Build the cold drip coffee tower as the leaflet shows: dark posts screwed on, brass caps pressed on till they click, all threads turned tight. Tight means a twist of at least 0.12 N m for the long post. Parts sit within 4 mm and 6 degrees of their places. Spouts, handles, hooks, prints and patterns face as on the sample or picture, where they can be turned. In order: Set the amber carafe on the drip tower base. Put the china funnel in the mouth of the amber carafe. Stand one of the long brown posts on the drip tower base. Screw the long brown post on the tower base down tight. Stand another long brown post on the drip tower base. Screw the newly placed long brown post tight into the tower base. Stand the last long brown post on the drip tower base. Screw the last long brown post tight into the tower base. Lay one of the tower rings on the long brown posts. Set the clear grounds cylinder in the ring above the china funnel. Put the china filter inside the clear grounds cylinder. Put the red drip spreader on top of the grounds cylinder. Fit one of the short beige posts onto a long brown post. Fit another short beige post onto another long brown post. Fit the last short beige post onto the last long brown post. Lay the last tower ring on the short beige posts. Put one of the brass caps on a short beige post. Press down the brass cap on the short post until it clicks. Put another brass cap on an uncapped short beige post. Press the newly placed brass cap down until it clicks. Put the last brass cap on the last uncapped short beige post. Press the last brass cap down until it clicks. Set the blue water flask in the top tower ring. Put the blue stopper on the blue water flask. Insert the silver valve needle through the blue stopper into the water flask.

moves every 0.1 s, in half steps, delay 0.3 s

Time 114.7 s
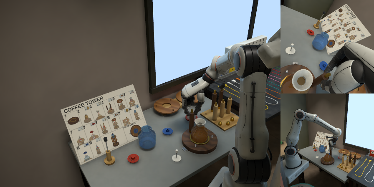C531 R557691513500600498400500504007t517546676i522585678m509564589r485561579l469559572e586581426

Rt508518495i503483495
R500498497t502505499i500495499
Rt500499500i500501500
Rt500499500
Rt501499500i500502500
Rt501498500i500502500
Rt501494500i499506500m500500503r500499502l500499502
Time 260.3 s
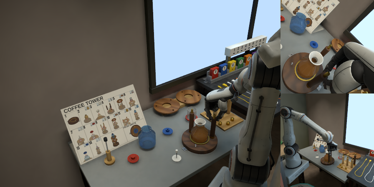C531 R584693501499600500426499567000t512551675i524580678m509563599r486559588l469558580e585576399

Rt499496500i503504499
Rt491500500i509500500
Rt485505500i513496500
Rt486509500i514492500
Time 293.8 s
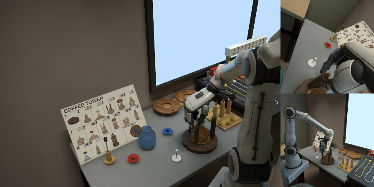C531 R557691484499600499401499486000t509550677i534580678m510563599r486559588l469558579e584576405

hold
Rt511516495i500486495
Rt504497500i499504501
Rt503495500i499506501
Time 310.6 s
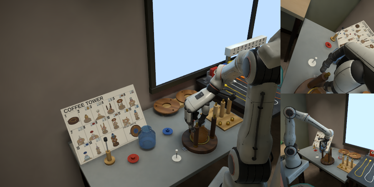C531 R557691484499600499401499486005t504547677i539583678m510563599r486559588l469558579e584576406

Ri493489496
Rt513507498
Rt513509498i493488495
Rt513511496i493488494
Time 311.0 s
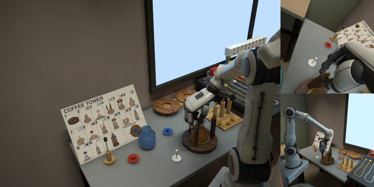C531 R557691484499600499401499486000t507553676i538578678m510563599r486559588l469558579e584576406

Rt514512496i493488494
Rt514514495i494486494
Rt513515495i496486495
hold
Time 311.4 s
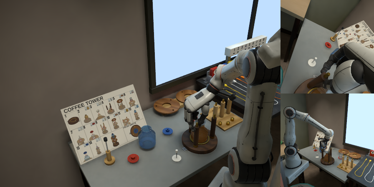C531 R557691484499600499401499486003t512548677i532582678m510563599r486559588l469558579e584576406

Rt504499499i498502500
Rt503496499i499505500
Rt502496500i499506500
Rt497497500i503504500
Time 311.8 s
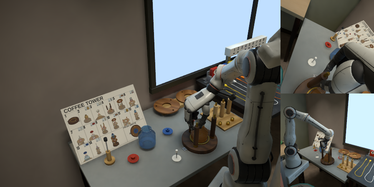C531 R557691485499600499401499486007t520545677i523583678m510563599r486559588l469558579e584576406

Rt489501500i510500500
Rt484506500i515495500
Rt484509500i514491500
Rt493510500i507491500
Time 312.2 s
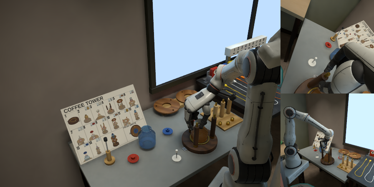C531 R557691484499600499401499486014t521541676i523589678m510563599r486559588l469558579e584576406

Rt503512499i498489498
Rt511514499i493486496
Rt512513498i493485495
Rt513507499i494489496
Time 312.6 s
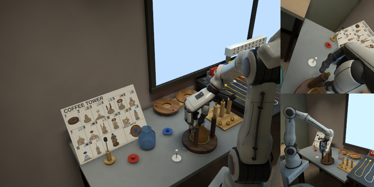C531 R557691484499600499401499486002t503549676i540581678m510563599r486559588l469558579e584576406

Ri494489495
Rt514507498i493489495
Rt514509497i493488494
Rt514510496i493487494
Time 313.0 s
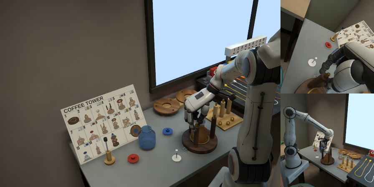C531 R557691484499600499401499486000t507554676i537579678m510563599r486559588l469558579e584576406

Rt514512495i494486494
Rt513514495i495486494
Rt511516495i497485495
Rt510517495i500486495
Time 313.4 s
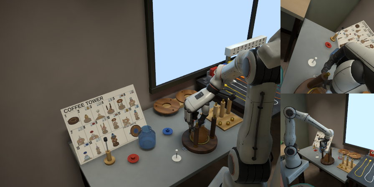C531 R557691485499600499401499486004t513548677i530583678m510563599r486559588l469558579e584576406

Rt503498500i499504500
Rt502495500i499506500
Rt500495500i501505500
Rt493499499i507502500
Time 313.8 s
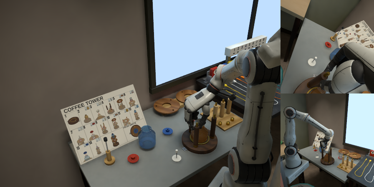C531 R557691485499600499401499486007t520545677i522583678m510563599r486559588l469558579e584576406

R499500499t485504500i513497500
Rt483508500i515493500
Rt489509500i510491500
Rt499511500i502490499
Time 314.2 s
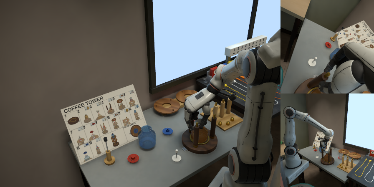C531 R557691484499600499401499486014t519540676i525588678m510563599r486559588l469558579e584576406

Rt508513499i495487497
Rt512514498i492485495
Rt513507499i494489496
Ri494489496
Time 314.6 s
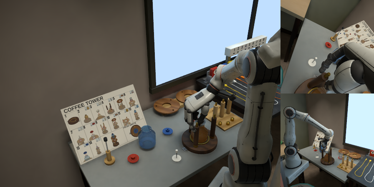C531 R557691484499600499401499486000t504551676i539579678m510563599r486559588l469558579e584576406

Rt513508498i494489495
Rt514509497i494489495
Rt514510496i493488494
Rt515512496i494488494
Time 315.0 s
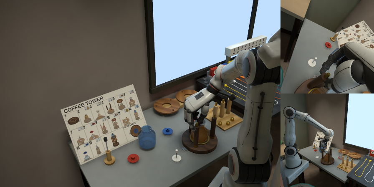C531 R556691484499600499401499486000t508552677i536579678m510563599r486559588l469558579e584576406

Rt514513495i494487494
Rt514515495
Ri499486495
Rt505498500i498503501
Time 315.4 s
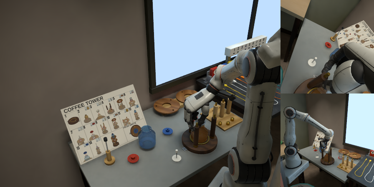C531 R556691485499600499401499486004t513547676i528582678m510563599r486559588l469558579e584576406

Rt504495500i499506501
Rt503495500i499506500
Rt497498500i504504500
Rt488502500i511499500
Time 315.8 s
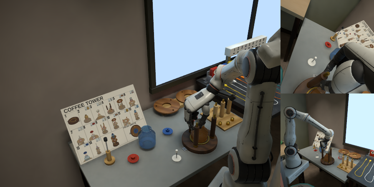C531 R557691485499600499401499486007t519545676i523583678m510563599r486559588l469558579e584576406

Rt483507500i516494500
Rt485509500i513491500
Rt495510499i505491499
Rt505512499i497488497
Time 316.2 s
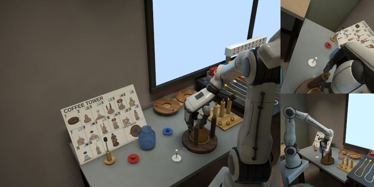C531 R557691484499600499401499486014t516541677i527589678m510563599r486559588l469558579e584576406

Rt512514498i493486495
Rt513508500i493488497
Ri494489496
Rt513508498i494489495
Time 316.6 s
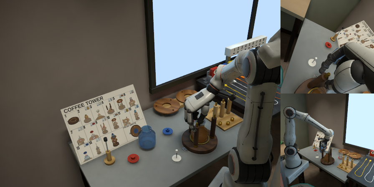C531 R557691484499600499401499486000t505553676i539578678m510563599r486559588l469558579e584576406

Rt513509497i494489494
Rt514510496i493488494
R501500499t514512496i493488495
Rt514513496i494487495
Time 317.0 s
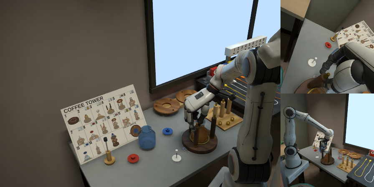C531 R557691484499600499401499486000t509551677i536579678m510563599r486559588l469558579e584576406

Rt513515495i495486495
Rt512516495
Rt506499500i497502500
Rt504497500i499504500
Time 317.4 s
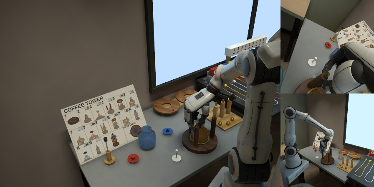C531 R557691485499600499401499486005t515546677i528583678m510563599r486559588l469558579e584576406

Rt503496500i499506500
Rt499497500i502504500
Rt491500499i508501500
Rt484505499i514496500
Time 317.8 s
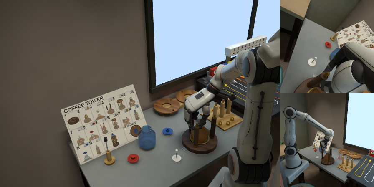C531 R557691485499600499401499486010t521543677i522585678m510563599r486559588l469558579e584576406

Rt483509500i515492500
Rt491510500i509491499
Rt501511499i500490498
Rt510513498i494487496
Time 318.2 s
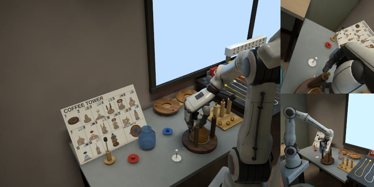C531 R557691484499600499401499486012t512542676i531587678m510563599r486559588l469558579e584576406

Rt512513498i492485495
Rt513507500i494489497
Rt513507499i494489496
Rt514508498i494489495
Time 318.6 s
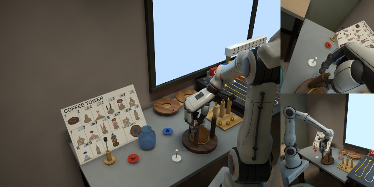C531 R557691484499600499401499486000t506554676i539578677m510563599r486559588l469558579e584576406

Rt514509497i493488494
Rt514511496i493488494
Rt514512496i493487495
Rt514514495i495486494
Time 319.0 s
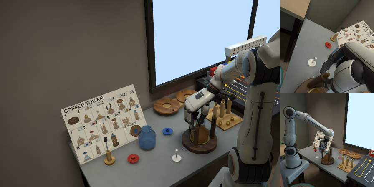C531 R557691484499600499401499486000t509551677i535580678m510563599r486559588l469558579e584576406

Ri497486495
Rt510517495
Rt504498500i498503500
Rt503495500i498506500
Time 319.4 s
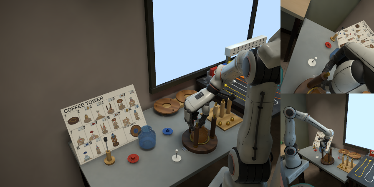C531 R557691485499600499401499486006t517546677i526583678m510563599r486559588l469558579e584576406

Rt501496500i499506500
Rt494499499i505503500
Rt486503500i512498500
R500500500t483507500i516493500
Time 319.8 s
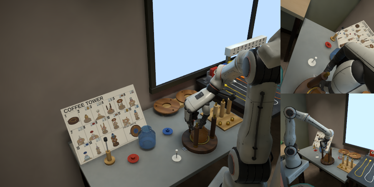C531 R557691485499600499401499486011t521542677i522586678m510563599r486559588l469558579e584576406

Rt488509500i512491500
Rt497510499i504491499
Rt507513499i496488497
Rt511514498i492485495
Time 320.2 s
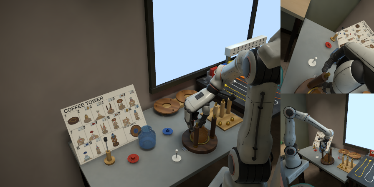C531 R557691484499600499401499486010t508543677i535586678m510563599r486559588l469558579e584576406

Rt512508500i493488497
Rt513507499i494489496
Ri494489495
Rt512508497i494489494
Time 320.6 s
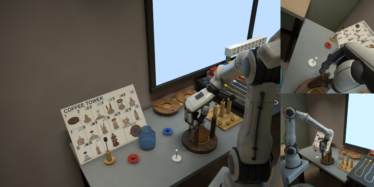C531 R557691484499600499401499486000t506554676i538578678m510563599r486559588l469558579e584576406

Rt513509496i493488494
Rt514511496i494487494
Rt514512496i494486495
Rt513514496i496486495
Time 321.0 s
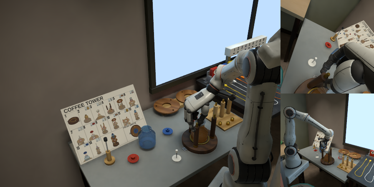C531 R557691484499600499401499486000t510551677i533581678m510563599r486559588l469558579e584576406

Rt512516495
Rt505499500i498502500
Rt504495500i499505500
Rt504495500i499506500
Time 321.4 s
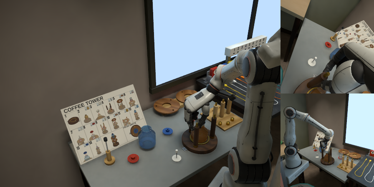C531 R557691485499600499401499486006t517546677i524583678m510563599r486559588l469558579e584576406

Rt498497500i503504500
Rt490501499i510500500
Rt484506500i515495500
Rt484509500i514492500
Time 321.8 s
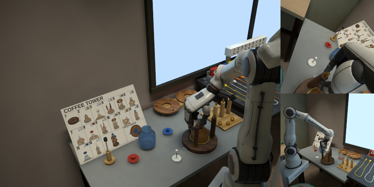C531 R557691484499600499401499486013t521541677i522587678m510563599r486559588l469558579e584576406

Rt492510500i507491500
Rt503512499i498489498
Rt511514498i493486496
Rt512513498i492485495
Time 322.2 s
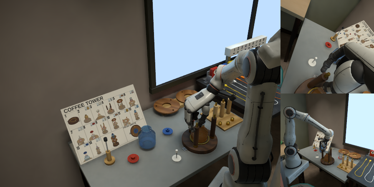C531 R557691484499600499401499486007t505545677i538584678m510563599r486559588l469558579e584576406

Rt513507499i494489496
hold
Rt514507498i494489495
Rt514508497i493488494
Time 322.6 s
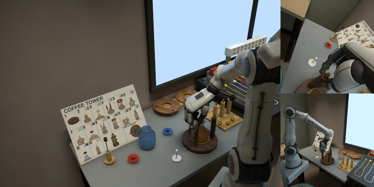C531 R557691484499600499401499486000t506554676i537578678m510563599r486559588l469558579e584576406

Rt516509497i493488494
Rt516510496i494487494
Rt516511496i495487494
Ri497487495
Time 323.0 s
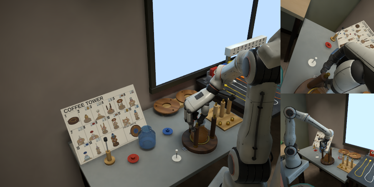C531 R556691484499600499401499486000t509552676i532581678m510563599r486559588l469558579e584576406

Rt514511497
Rt510492502i499506501
Rt509489502i499508501
Rt506490502i500508501
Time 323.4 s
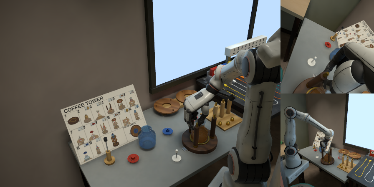C531 R556692485499600499401499485000t513551675i523581677m510563599r486559588l469558579e584576407

Rt495498500i507503500
Rt486504500i514497500
Rt483508500i515492500
Rt488510500i510491500
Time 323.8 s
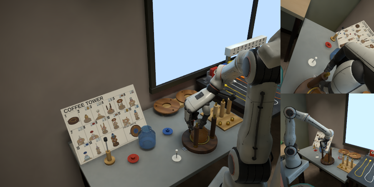C531 R557691484499600499401499486014t521541677i522588678m510563599r486559588l469558579e585576406

Rt499511499i502490499
Rt509513498i495487496
Rt512514498i492485495
Rt512507499i493489496
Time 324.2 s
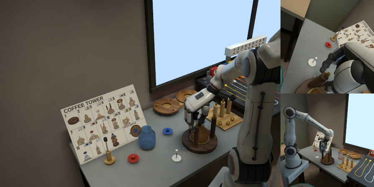C531 R557691484499600499401499486004t503547677i539582678m510563599r486559588l469558579e584576406

Rt513507499
Rt514507498i494489495
Rt515508498i494489495
Rt516509497i493488494
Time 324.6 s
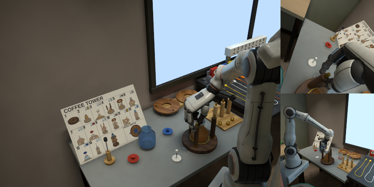C531 R557691484499600499401499486000t506554676i537578678m510563599r486559588l469558579e584576406

Rt516509496i493488494
Rt516510496i493487494
Rt516510496i496487495
Rt515511497
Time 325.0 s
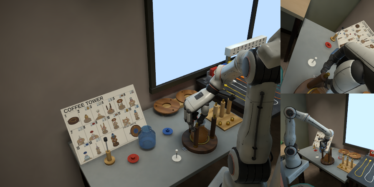C531 R556692485499600499401499486000t509552676i532581678m510563599r486559588l469558579e584576406

Rt510492502i499505501
Rt510489502i499508501
Rt508490502
Rt498497500i504504500
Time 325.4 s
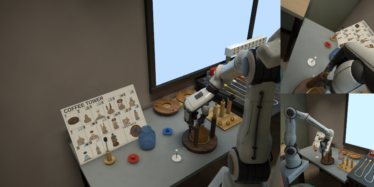C531 R556692486499600499401499485000t513552674i523581677m510563599r486559588l469558579e584576407

Rt488502500i511499500
Rt483507500i515494500
Rt485509500i513491500
Rt495510500i505491499
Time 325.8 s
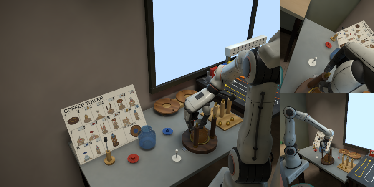C531 R557691484499600499401499486014t521541676i523588678m510563599r486559588l469558579e585576406

Rt505512499i497488497
Rt512514498i493486496
Rt513508499
Ri494489496
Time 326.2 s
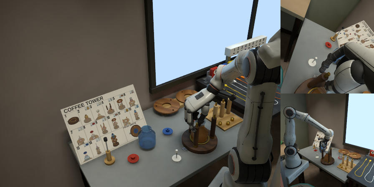C531 R557691484499600499401499486001t503549677i540580678m510563599r486559588l469558579e584576406

Rt513507499i493489496
Rt514507498i493489495
Rt516508497i493489494
Rt516509497i493488494
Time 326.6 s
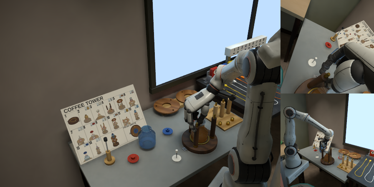C531 R557691484499600499401499486000t507554676i537578678m510563599r486559588l469558579e584576406

Rt517509497i494488495
Rt516509497i495487495
R504498493t516510497
Rt511492502i498504501
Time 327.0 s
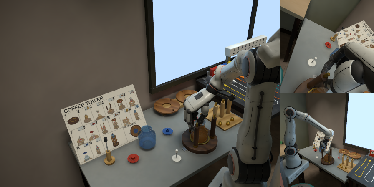C531 R556692485499600499401498485000t510553675i529581678m510563599r486559588l469558579e584576406

Rt510489502i499507501
Rt509489502i499508501
Rt501496500i501505500
Rt491500500i508501500
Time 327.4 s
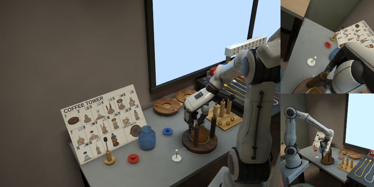C531 R556692486499600499401499485000t513551675i523581677m510563599r486559588l469558579e584576407

Rt484505500i514496500
Rt484509500i516492500
Rt491510499i509491499
Rt501511499i500489498
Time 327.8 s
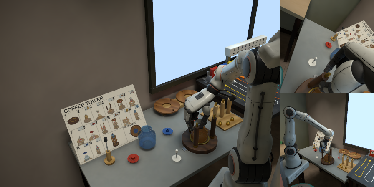C531 R557691484499600499401499486014t518540677i525589678m510563599r486559588l469558579e584576406

Rt510513498i494486496
Rt512513498i492485495
Rt513507499i494489496
Ri494489496
